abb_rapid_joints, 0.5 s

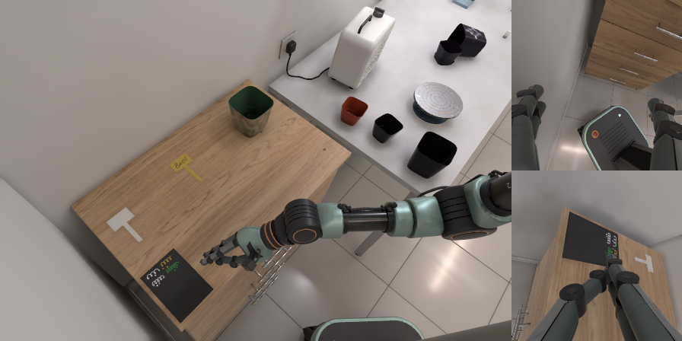R joints -2 7 89 20 -39 21, 581 -246 928, 75 15 -65, 61 -51 60, 0, tips 0 16 142, 12 20 158, -12 20 158. L joints -36 17 107 57 -45 40, 304 193 869, 44 -52 -73, -57 -79 22, 126, tips 0 75 145, 12 -74 147, -12 -74 147. Torso joints 891. Camera 552 -9 1717, -8 -52 -85, -100 4 6
T_ROB_R: MoveAbsJ [-1.7,6.8,89.4,20.3,-39.1,20.8], vmax, fine, tool0;
T_ROB_R: g_MoveTo 0.0;
T_ROB_R: Set_thumb [0.0,16.5,142.3];
T_ROB_R: Set_index [11.5,20.3,157.5];
T_ROB_R: Set_middle [-11.5,20.3,157.5];
T_ROB_L: MoveAbsJ [-36.2,17.4,106.8,57.3,-44.7,40.3], vmax, fine, tool0;
T_ROB_L: g_MoveTo 126.1;
T_ROB_L: Set_thumb [0.0,75.2,145.4];
T_ROB_L: Set_index [11.5,-74.1,146.5];
T_ROB_L: Set_middle [-11.5,-74.1,146.5];
Set_torso [891.3];

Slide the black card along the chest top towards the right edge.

T_ROB_R: MoveAbsJ [14.0,5.1,65.0,34.1,-38.1,-14.0], vmax, fine, tool0;
T_ROB_R: Set_thumb [0.0,33.9,125.1];
T_ROB_R: Set_index [11.5,13.9,156.7];
T_ROB_R: Set_middle [-11.5,13.9,156.7];
T_ROB_L: MoveAbsJ [-36.2,17.4,106.7,57.4,-44.7,40.2], vmax, fine, tool0;
